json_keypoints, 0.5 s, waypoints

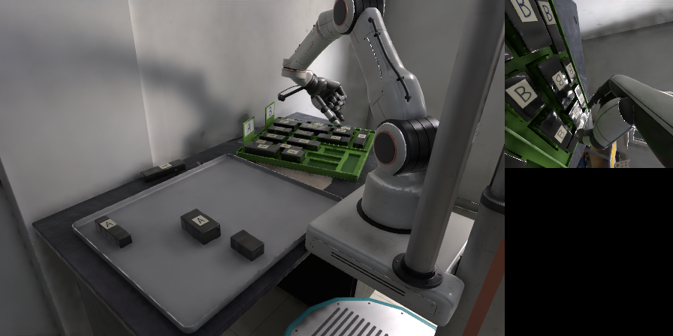R 501 -451 91, -64 -19 -74, 35 -93 -6, 39, tips 21 25 176, 21 108 178, 9 63 95, -14 57 84, -31 59 76. Camera -193 732 573, 62 -63 -46, -71 -70 0
{"arm": {"points": [578.2, -427.8, 179.9, 490.8, -423.8, 92.6, 511.5, -478.6, 89.1], "thumb": [20.7, 25.5, 176.4], "index": [20.9, 107.8, 178.1], "middle": [9.4, 63.1, 94.7], "ring": [-14.0, 57.1, 84.0], "little": [-31.3, 58.6, 76.3]}}

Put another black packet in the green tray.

{"arm": {"points": [604.2, -335.9, 206.7, 510.9, -306.9, 131.0, 540.1, -349.7, 102.0], "thumb": [21.0, 24.9, 176.4], "index": [21.0, 108.4, 178.1], "middle": [8.6, 62.7, 104.0], "ring": [-14.1, 57.2, 91.5], "little": [-29.7, 55.4, 83.9]}}
